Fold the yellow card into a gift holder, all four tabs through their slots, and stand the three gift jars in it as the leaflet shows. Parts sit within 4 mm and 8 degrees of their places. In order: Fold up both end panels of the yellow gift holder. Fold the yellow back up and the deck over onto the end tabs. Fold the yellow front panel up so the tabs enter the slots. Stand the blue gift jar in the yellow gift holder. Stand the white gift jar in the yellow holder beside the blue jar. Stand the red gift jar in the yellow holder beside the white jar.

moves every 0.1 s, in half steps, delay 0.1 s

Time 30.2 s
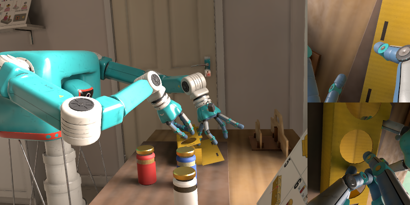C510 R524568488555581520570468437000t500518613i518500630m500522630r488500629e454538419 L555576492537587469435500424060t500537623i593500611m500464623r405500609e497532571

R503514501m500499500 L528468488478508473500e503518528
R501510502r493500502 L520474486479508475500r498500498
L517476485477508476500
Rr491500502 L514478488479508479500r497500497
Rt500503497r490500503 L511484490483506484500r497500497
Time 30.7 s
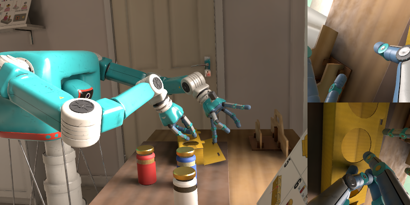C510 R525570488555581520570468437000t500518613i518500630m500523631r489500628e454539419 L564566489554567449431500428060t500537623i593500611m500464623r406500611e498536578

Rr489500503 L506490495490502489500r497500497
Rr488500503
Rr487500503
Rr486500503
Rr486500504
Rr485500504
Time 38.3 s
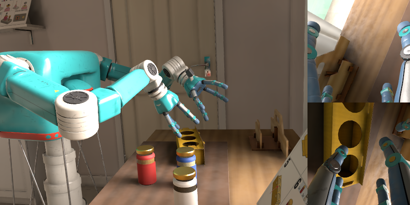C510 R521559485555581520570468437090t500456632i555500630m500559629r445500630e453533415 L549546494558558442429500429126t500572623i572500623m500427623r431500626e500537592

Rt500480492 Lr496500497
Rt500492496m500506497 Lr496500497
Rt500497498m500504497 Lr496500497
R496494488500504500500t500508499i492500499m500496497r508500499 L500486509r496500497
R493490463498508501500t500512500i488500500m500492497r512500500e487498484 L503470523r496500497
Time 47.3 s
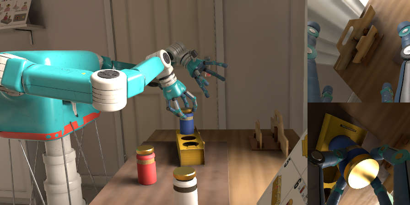C510 R527557512544588517585466460048t500470623i530500622m500531623r469500623e469523441 L558531531565558450439500421126t500572623i572500623m500427623r432500626e499529619

R496542502i479497492m498477491r524497490 Lr495500497
R496534502i479496492m498477491r524497490 Lr495500497
R498522501i479496492m498477491r524496490 Lr496500497
R497514499i479496492m498477491r524496490 Lr496500497
R498506501i479496493m498477492r525496490 Lr496500497
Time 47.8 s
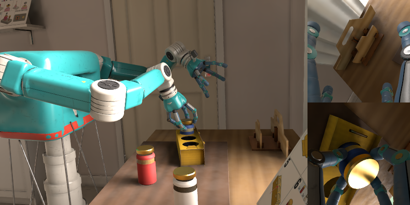C510 R527567511544588517585466460048t500470623i530500622m500531623r469500623e467530441 L558531531565558450439500421126t500572623i572500623m500427623r432500626e498530618

R498500501i479496493m498477492r525496490 Lr496500497
Ri479496492m498477491r525496489 Lr496500497
Ri479496492m498477492r524496490 Lr495500497
Ri479496492m498478492r524496490 Lr495500497
Rt500517494i481497493m498480493r522498491 Lr495500497
Rt500508498i491498498m499490498r510498497 Lr496500497
Rt500499500i500500501m500500501r499500500 Lr496500497
Rt500498500i502500500m500502500r499500500 Lr496500497
R500500500t500497500i503500500m500503500r498500500 Lr496500497
Rt500497500i504500500m500504500r497500500 Lr496500497
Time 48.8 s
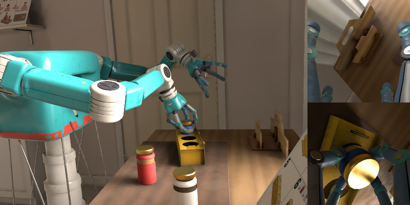C510 R527567511544588517585466460051t500468623i532500623m500533624r467500623e467530441 L558531531565558450439500421126t500572623i572500623m500427623r432500626e498530619

Rt500491500i509500500m500508500r491500500 Lr495500497
Lr495500497
Rr494500500 Lr495500497
Rr498500500 Lr496500497
Lr496500497
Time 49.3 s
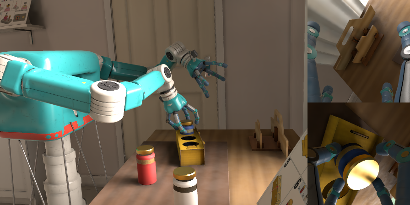C510 R527568511544588517585466460068t500459623i541500623m500540623r458500623e467531441 L558531531565558450439500421126t500572623i572500623m500427623r432500626e498530619

R498494501m500501500 Lr496500497
R498490501 Lr496500497
R498476501 Lr495500497
R497458499 Lr495500497
R495448494 Lr495500497
R489446483 Lr496500497
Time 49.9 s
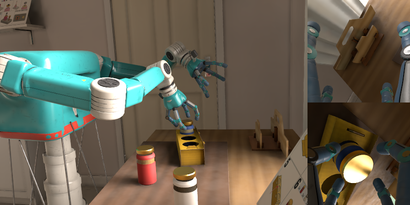C510 R527563512544588517585466460070t500458623i541500623m500541623r458500623e467528441 L558531531565558450439500421126t500572623i572500623m500427623r432500626e498530619

R485454456500504500500 Lr496500497
R480468425500510500500 Lr496500497
R480480407501516497500e469508428 Lr496500497
R481488404501520497500 Lr496500497
R483492403499524498500 Lr496500497
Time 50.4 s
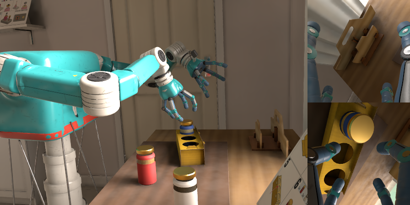C510 R523553496546588515582465454070t500458623i541500623m500541623r458500623e464524428 L558531531565558450439500421126t500572623i572500623m500427623r432500626e498530619

R483494403499524498500 Lr495500497
R483494403499524498500 Lr495500497
R483496403499524498500 Lr495500497
R483496403501524497500 Lr496500497
R483496403501524497500 Lr496500497
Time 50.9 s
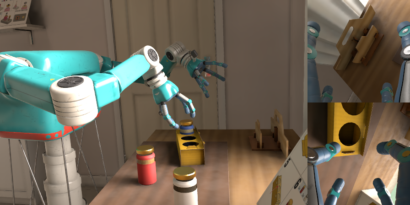C510 R519552469550587504568464437070t500458623i541500623m500541623r458500623e452524410 L558531531565558450439500421126t500572623i572500623m500427623r432500626e498530619

R483496403499524498500 Lr496500497
R483498403499524498500e447500457 Lr496500497
R485498403499524498500 Lr495500497
R485498403499524498500 Lr495500497
R483498403498524496500 Lr495500497
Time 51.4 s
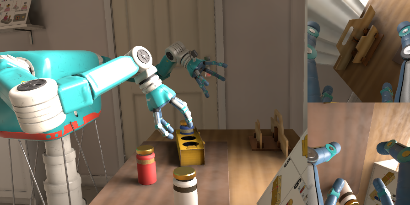C510 R515552442551586493551463423070t500458623i541500623m500541623r458500623e437523396 L558531531565558450439500421126t500572623i572500623m500427623r432500626e498530619

R483500403500524496500 Lr496500497
R483502403501524497500 Lr496500497
R483504403499524498500 Lr496500497
R486508413499518498500 Lr496500497
R487510426 Lr496500497
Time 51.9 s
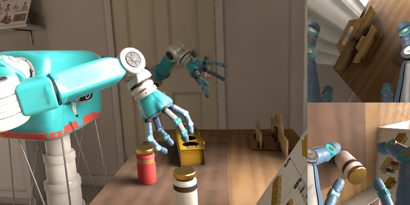C510 R510553414550584481531462413070t500458623i541500623m500541623r458500623e422520388 L558531531565558450439500421126t500572623i572500623m500427623r432500626e498530619

R490512445 Lr495500497
R491512460 Lr495500497
R494506479 Lr495500497
R496502493 Lr496500497
Lr496500497
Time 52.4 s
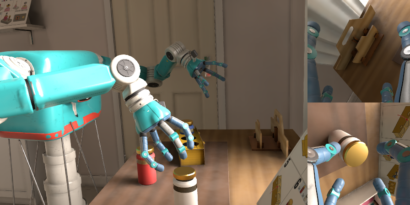C510 R508556400550584479529462412070t500458623i541500623m500541623r458500623e414519385 L558531531565558450439500421126t500572623i572500623m500427623r432500626e498530619

Lr496500497
Lr496500497
R506508499 Lr496500497
R516524496 Lr495500497
R518536496 Lr495500497
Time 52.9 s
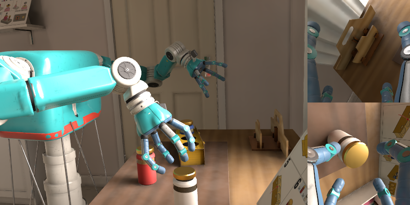C510 R509558400550584479529461412070t500458623i541500623m500541623r458500623e415519385 L558531531565558450439500421126t500572623i572500623m500427623r432500626e498530619

R513538496 Lr495500497
R507532496 Lr496500497
R502526499 Lr496500497
R500514500 Lr496500497
Lr496500497
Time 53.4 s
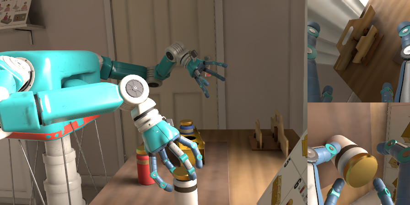C510 R512568399550584479529461412070t500458623i541500623m500541623r458500623e417524387 L558531531565558450439500421126t500572623i572500623m500427623r432500626e498530619

Lr495500497
Lr495500497
Lr495500497
Lr496500497
Lr496500497
Lr496500497
Lr496500497
Lr496500497
Lr496500497
Lr495500497
Rt500506500i494500500m500494500r506500500 Lr495500497
Rt500512500i488500500m500488500r512500500 Lr495500497
Rt500512500i488500500m500488500r512500500 Lr496500497
Rt500508500 Lr496500497
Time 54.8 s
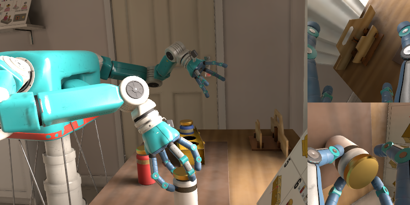C510 R512568399550584479529461412055t500466623i534500623m500534623r465500623e417525387 L558531531565558450439500421126t500572623i572500623m500427623r432500626e498530619

Rt500504498i494500498m500494498r507500498 Lr496500497
Rt500510496i486500495m500485494r516500494 Lr496500497
Rt500516493i479500491m500478490r523500490 Lr495500497
R500496500501500497500i480500492m500479492r522500491 Lr495500497
Rt500515495m500481493 Lr495500497
